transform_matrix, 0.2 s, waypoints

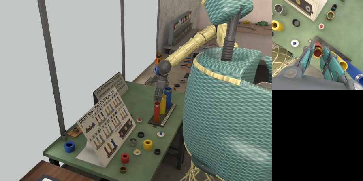R 531 -268 200, 11 10 -99, 50 -87 -3, 27. Base. Camera -237 1031 1064, 52 -71 -47, -81 -59 0
matrix: 0.859 0.500 0.107 0.531 0.492 -0.865 0.099 -0.268 0.142 -0.033 -0.989 0.200; gripper: 0.027
base: 0.000 0.000 0.000

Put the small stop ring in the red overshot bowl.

matrix: 0.859 0.500 0.107 0.530 0.492 -0.865 0.099 -0.268 0.142 -0.033 -0.989 0.195; gripper: 0.022
